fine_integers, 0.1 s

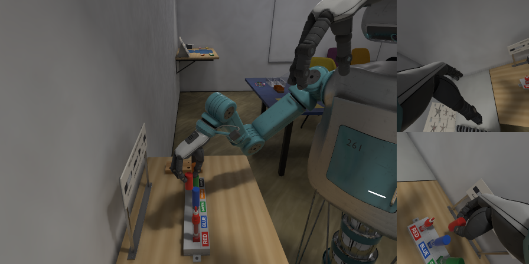R 537 -281 1033, 0 0 -100, 99 -16 0, 18, tips 15 31 124, 24 63 125, 6 64 125. L 472 28 1383, 0 0 -100, -100 0 0, 96, tips 15 12 123, 21 -106 124, 4 -106 125. Base. Camera 834 252 1465, -48 -77 -43, -85 53 -1
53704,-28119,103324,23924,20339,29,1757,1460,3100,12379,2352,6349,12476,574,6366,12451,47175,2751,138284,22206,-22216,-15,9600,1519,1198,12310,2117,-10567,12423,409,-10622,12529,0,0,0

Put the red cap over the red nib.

54734,-24108,102815,22996,21434,-29,290,1471,4090,12089,2271,5837,12324,572,5917,12269,47181,2749,138278,22200,-22213,-10,9600,1519,1198,12310,2117,-10567,12423,409,-10622,12529,-17,-13,-4
